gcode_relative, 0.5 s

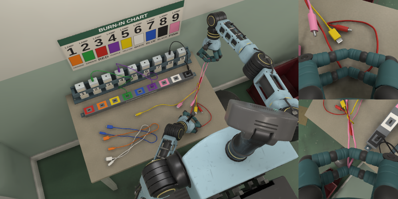R 543 -235 955, -41 22 -89, 77 60 -20, 0, tips 19 -4 109, 19 6 110, -19 6 110, -19 -5 109. L 331 -72 811, 27 -68 -68, -93 -37 0, 0, tips 19 5 109, 19 -6 109, -19 -6 107, -19 5 108. Base. Camera -32 303 2125, 39 -14 -91, -37 -93 -1

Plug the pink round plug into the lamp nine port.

T1 G91 G1 X5.6 Y-7.0 Z2.7
